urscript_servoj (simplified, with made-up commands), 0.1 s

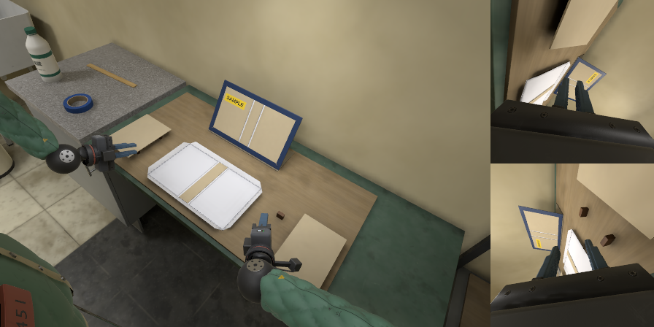R joints 78 37 -125 126 -22 -55 4, 609 11 105, 71 56 -43, -20 -42 -88, 48. L joints 48 94 -111 130 -59 -53 66, 460 521 94, 94 -1 -34, 32 40 86, 14. Torso joints 858. Camera 260 -231 812, 48 48 -74, 76 -65 7
right: servoj([1.3677, 0.6507, -2.1836, 2.2035, -0.3848, -0.9681, 0.0636])
right: rq_move(143)
left: servoj([0.8356, 1.6475, -1.9289, 2.2719, -1.0323, -0.9166, 1.1521])
left: rq_move(223)
set_torso([0.858])

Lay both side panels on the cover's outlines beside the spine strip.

right: servoj([1.2372, 0.7478, -2.1505, 2.2538, -0.4955, -1.1654, 0.1723])
left: servoj([0.7967, 1.6730, -1.9706, 2.2479, -1.0558, -1.0171, 1.0442])
